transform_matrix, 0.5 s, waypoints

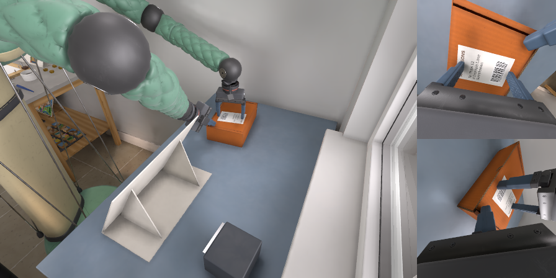R 721 17 86, 57 45 -69, 54 42 73, 0. L 804 71 87, 3 -1 -100, -95 32 -3, 95. Base. Camera 695 -821 700, 1 77 -64, 100 -4 -4
right matrix: -0.619 0.541 0.570 0.721 0.786 0.424 0.451 0.017 0.002 0.726 -0.687 0.086; gripper: 0.000
left matrix: -0.324 -0.946 0.027 0.804 -0.946 0.324 -0.007 0.071 -0.002 -0.028 -1.000 0.087; gripper: 0.095
base: 0.000 0.000 0.000

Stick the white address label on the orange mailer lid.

right matrix: -0.619 0.546 0.565 0.720 0.785 0.427 0.448 0.017 0.004 0.721 -0.693 0.083
left matrix: -0.324 -0.946 0.026 0.795 -0.946 0.324 -0.006 0.046 -0.002 -0.026 -1.000 0.085
